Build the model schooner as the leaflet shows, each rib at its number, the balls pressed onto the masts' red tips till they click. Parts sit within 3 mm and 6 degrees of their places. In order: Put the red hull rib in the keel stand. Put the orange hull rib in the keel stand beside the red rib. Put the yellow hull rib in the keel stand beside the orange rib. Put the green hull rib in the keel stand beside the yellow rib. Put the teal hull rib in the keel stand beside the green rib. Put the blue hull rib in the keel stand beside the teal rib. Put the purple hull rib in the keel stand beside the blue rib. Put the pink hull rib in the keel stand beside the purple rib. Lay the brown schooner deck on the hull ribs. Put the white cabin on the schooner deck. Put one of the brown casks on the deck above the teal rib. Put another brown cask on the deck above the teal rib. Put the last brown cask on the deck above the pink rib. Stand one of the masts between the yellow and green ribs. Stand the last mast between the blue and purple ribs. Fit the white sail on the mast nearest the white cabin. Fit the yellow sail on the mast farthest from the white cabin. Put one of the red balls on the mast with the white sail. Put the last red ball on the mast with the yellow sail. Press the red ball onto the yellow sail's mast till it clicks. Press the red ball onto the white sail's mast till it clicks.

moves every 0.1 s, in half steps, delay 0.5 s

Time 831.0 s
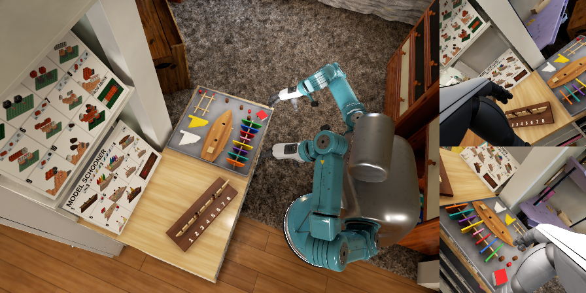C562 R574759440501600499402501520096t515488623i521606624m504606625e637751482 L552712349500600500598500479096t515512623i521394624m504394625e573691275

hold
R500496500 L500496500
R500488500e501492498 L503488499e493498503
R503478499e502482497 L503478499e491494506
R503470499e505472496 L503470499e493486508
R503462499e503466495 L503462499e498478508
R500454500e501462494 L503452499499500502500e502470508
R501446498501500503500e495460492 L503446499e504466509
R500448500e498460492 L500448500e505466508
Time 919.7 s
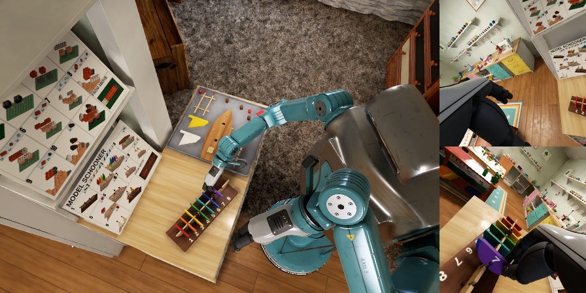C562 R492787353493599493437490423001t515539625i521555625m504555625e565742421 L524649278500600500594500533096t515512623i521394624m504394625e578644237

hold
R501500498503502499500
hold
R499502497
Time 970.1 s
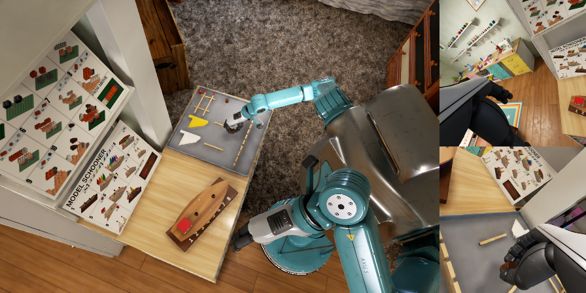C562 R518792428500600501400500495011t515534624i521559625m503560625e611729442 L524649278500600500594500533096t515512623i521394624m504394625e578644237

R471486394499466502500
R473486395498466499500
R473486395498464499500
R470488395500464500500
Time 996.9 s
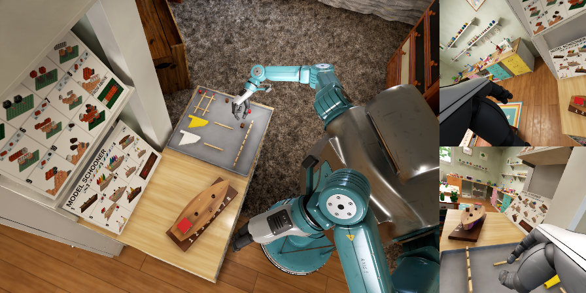C562 R526777439503585448408482465005t516531623i517560623m506543571e607719450 L524649278500600500594500533096t515512623i521394624m504394625e578644237

R510548518485532491500
R508550514485532491500
R505554510485532491500e497522482
R503554507486528492500
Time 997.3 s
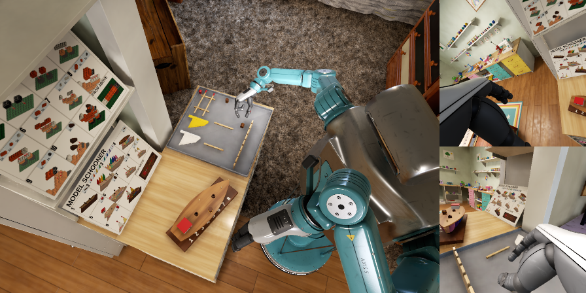C562 R529783446495578438401486490015t515526624i515567625m506543573e610723447 L524649278500600500594500533096t515512623i521394624m504394625e578644237

R502552504491520492500
R502538501495512497500
R502518501
hold
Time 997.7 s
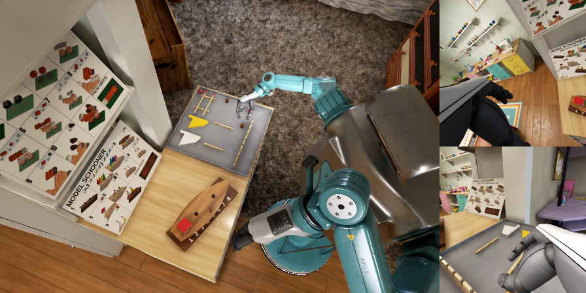C562 R530793450484571432401493515015t515525624i515568625m506543574e611729442 L524649278500600500594500533096t515512623i521394624m504394625e578644237

R500500500501500498500
R500500500
hold
hold
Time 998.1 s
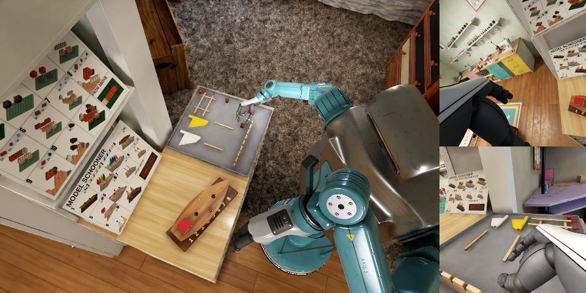C562 R531803451477567429405500531015t515525624i515568625m506543574e608733439 L524649278500600500594500533096t515512623i521394624m504394625e578644237

Ri500501500
R501508503t500502500i500499500
R502516504500498500500t501506499i501495499m500500498
R503522502t500501500i500501500m500500501
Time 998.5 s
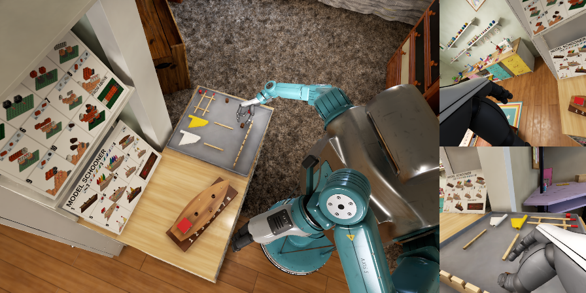C562 R531804451477567430405500532015t515525624i515568625m506543574e608734439 L524649278500600500594500533096t515512623i521394624m504394625e578644237

R502526501t500504499i500497499m500500499
R500528500t500498501i499501501m500500501
R499526502t500502500i500498500
R500520500t501505499i501495499m500500498
R500514500t500498500i500501500m500500501
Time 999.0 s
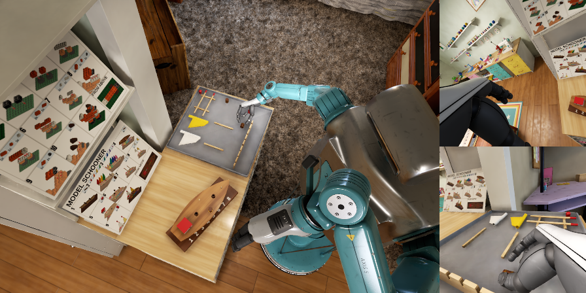C562 R531806451477567429405500531011t515528624i516565625m506543573e606734438 L524649278500600500594500533096t515512623i521394624m504394625e578644237

Rm500500501
hold
Rt499497501
Rt499497501
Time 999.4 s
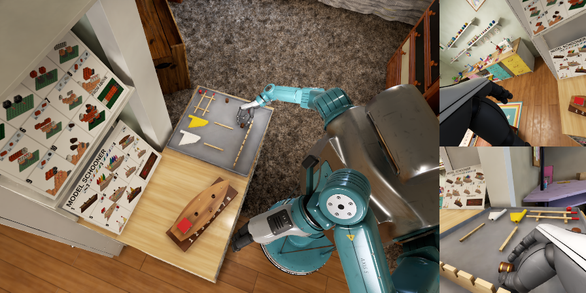C562 R531811452477567429405500531011t515529624i515566625m506543574e600737437 L524649278500600500594500533096t515512623i521394624m504394625e578644237

hold
Rt499505500i500496500
hold
Rt499506500i500496500
Rt499505500i500496500
Rt499505500i500496500
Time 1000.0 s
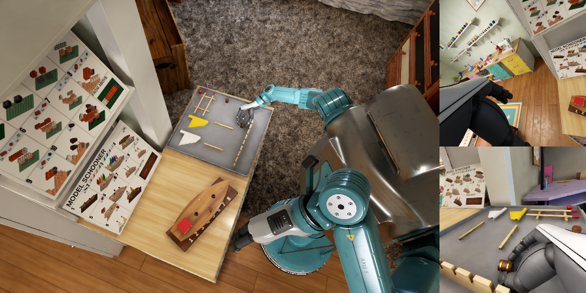C562 R531812452477567429405500531013t516527624i515567625m506543574e598738436 L524649278500600500594500533096t515512623i521394624m504394625e578644237

Rt499503499i500499500
Rt499506497i500495498m500500498
Rt499510496i501491497m500500497
Rt500508497i501492497m500500497
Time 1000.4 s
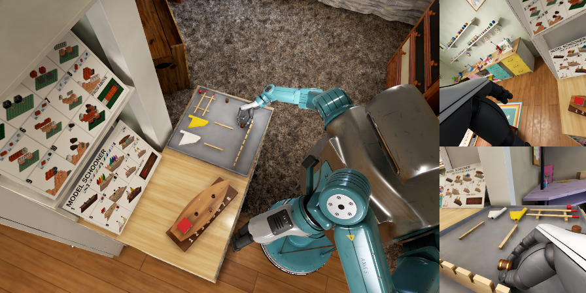C562 R532812452477567429405500531007t516531625i516563625m506543574e599737436 L524649278500600500594500533096t515512623i521394624m504394625e578644237

Rt500504499i501496499m500500497
Rt500503499i501497499m500500497
Rm500500497
Rm500500497
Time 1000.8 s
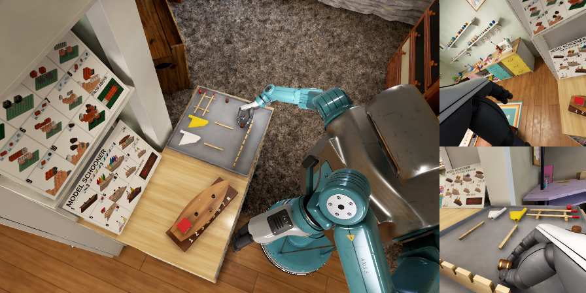C562 R531812452477567429405500531006t516532625i515563626m506543574e599737436 L524649278500600500594500533096t515512623i521394624m504394625e578644237

Ri500496499
hold
hold
R499486497502498501500
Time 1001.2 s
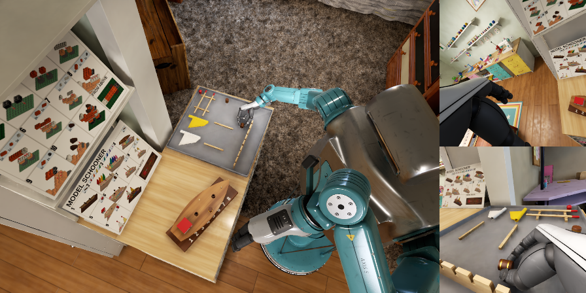C562 R531812452477567430405500531005t516533624i516563625m507544570e598738436 L524649278500600500594500533096t515512623i521394624m504394625e578644237

R497460493503496502500
R488444477510492506500
R477442449519486511500
R469450432524480515500e550482502
R468462429525478517500t501504499i501495499e530486504
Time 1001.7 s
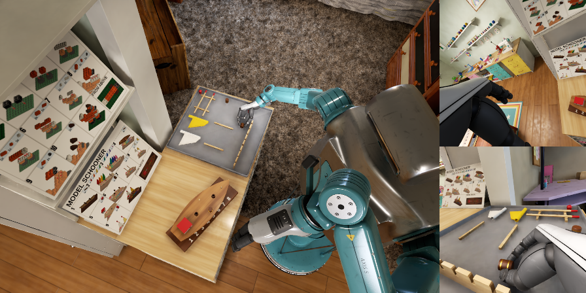C562 R531812452477567429405500531005t516533624i516563625m507544567e598738436 L524649278500600500594500533096t515512623i521394624m504394625e578644237

R468472434525476517500t501505499i501494498m500501499e516494500
R469478435526476516500t500503500i500496499
R468482434526476516500
R469484432526478516500t500504499
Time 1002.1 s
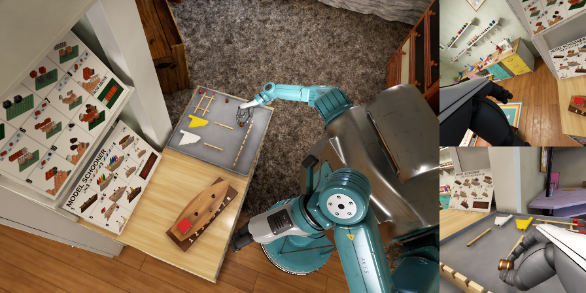C562 R529803447479572434403494525006t516533624i515563625m507544567e610734438 L524649278500600500594500533096t515512623i521394624m504394625e578644237

R469484432526478516500m500499501
R471486433526476516500
R469486432526476516500
R469488432526478516500e474490517
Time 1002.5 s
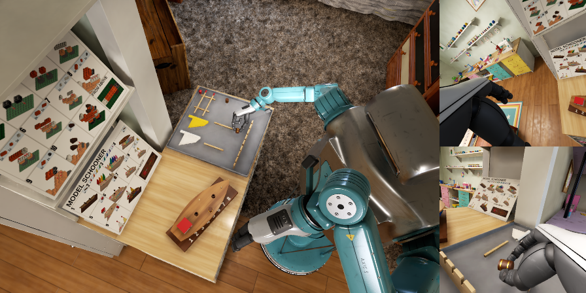C562 R523797433481581445402480505006t516532624i516562625m507544567e615732438 L524649278500600500594500533096t515512623i521394624m504394625e578644237

R471488433526478516500e466486521
R471488433526478516500e459484524
R471488433526476516500
R471488433526476516500
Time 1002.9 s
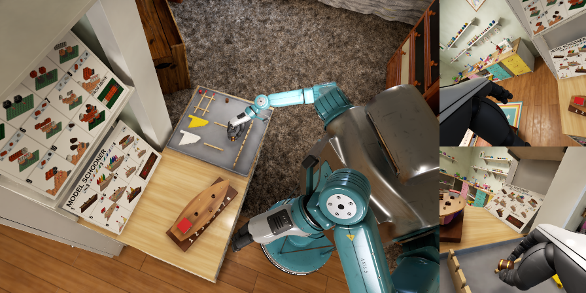C562 R517794420480587456405471487006t516532624i515562625m507544567e613732439 L524649278500600500594500533096t515512623i521394624m504394625e578644237

R471488433526478516500
R471488433527478517500
R471488433527478517500
R469488435527478517500
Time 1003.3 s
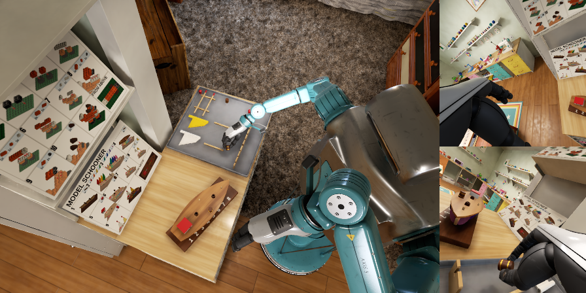C562 R510792405475592471414465463006t516532624i515562625m507544567e606729443 L524649278500600500594500533096t515512623i521394624m504394625e578644237

R469488435527478514500
R472488434527476514500
R472490434526476516500
R472490434526478516500
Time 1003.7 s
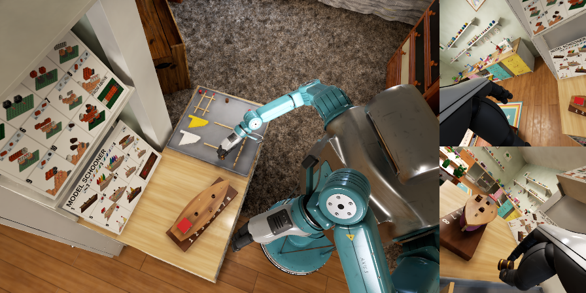C562 R503790391468593484426465443006t516532624i515562625m507544567e599734440 L524649278500600500594500533096t515512623i521394624m504394625e578644237

R471490433526478516500
R471490433526478516500
R472492434528478515500
R472494434528476515500
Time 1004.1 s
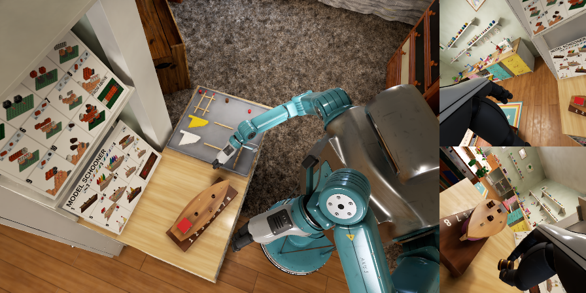C562 R497787377459591496441471425006t516532624i515562625m507544567e592741432 L524649278500600500594500533096t515512623i521394624m504394625e578644237

R470496430526476516500e450512451
R465498423524478515500
R469504425519482511500
R474512439514488508500t501504499
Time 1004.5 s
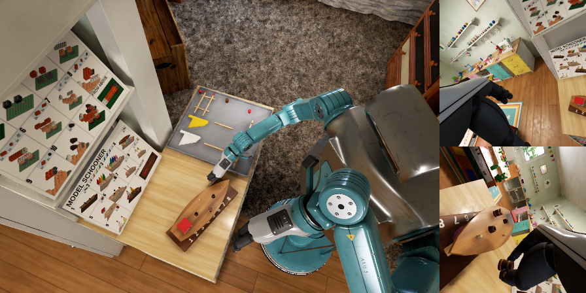C562 R491785365450587505455479413006t516532624i515562625m507544567e582746424 L524649278500600500594500533096t515512623i521394624m504394625e578644237

R483514462507494504500t501505499i501495499m500501499
R492508483503496502500t501504499i501496499
hold
Rm500500501
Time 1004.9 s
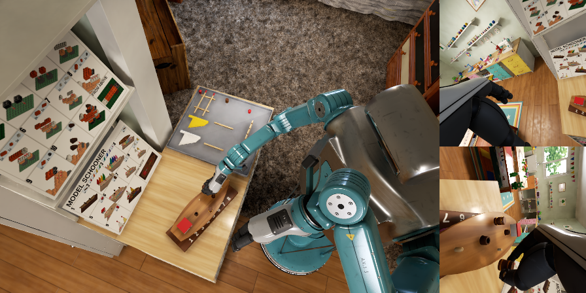C562 R484784349438578512474495404006t516532624i515562625m507544567e571749413 L524649278500600500594500533096t515512623i521394624m504394625e578644237

hold
hold
R501504503
R500508504499500502500
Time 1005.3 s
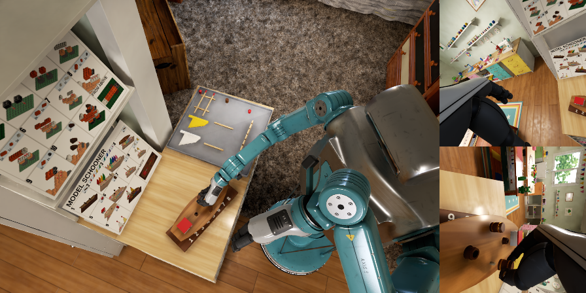C562 R480786340434574514480500402006t516533624i515562625m507544567e566749406 L524649278500600500594500533096t515512623i521394624m504394625e578644237

R499512502
R500512500
R500510500
R500510500
R500514500
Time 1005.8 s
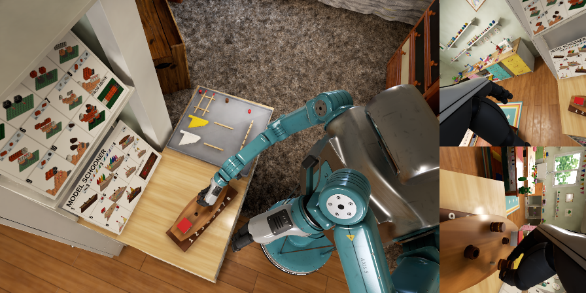C562 R479786340434574514481501402006t516532624i516562625m507544567e566749406 L524649278500600500594500533096t515512623i521394624m504394625e578644237

R500516500
R500512500
hold
hold
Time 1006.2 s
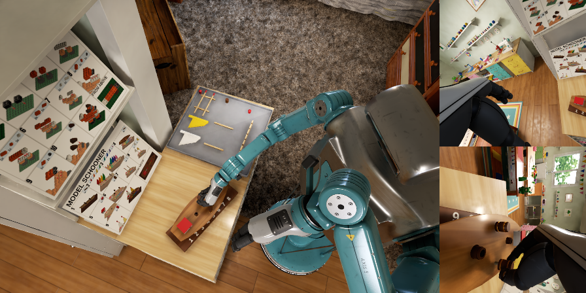C562 R479788340434574513480500402006t516532624i516562625m507544567e567749406 L524649278500600500594500533096t515512623i521394624m504394625e578644237

hold
Rt500502500i500498500
Rt500499500i500499500
Ri500501500
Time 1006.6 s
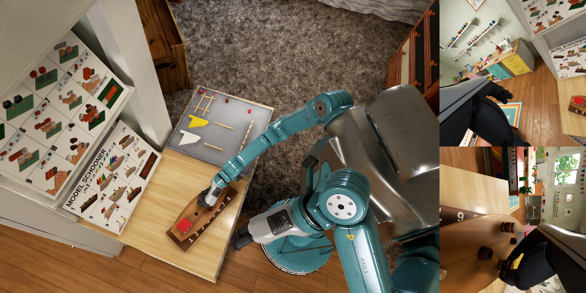C562 R479791340434574513480500402006t516532624i516562625m507544567e567750405 L524649278500600500594500533096t515512623i521394624m504394625e578644237

Rt500498500i500502500
Rt500498500i500503500
Rt500497500i500503500
Rt500496500m500500502
Rm500499504
Rt499498500i499501500
Rm500499504
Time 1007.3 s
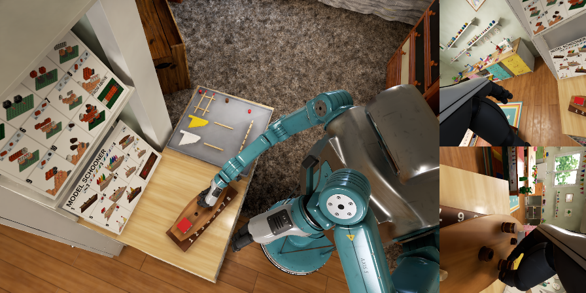C562 R479791340434574513480500402008t516531624i516563625m507544567e567750405 L524649278500600500594500533096t515512623i521394624m504394625e578644237

Rm499500502
Rm499500502
R500488500
R500468500m500500501
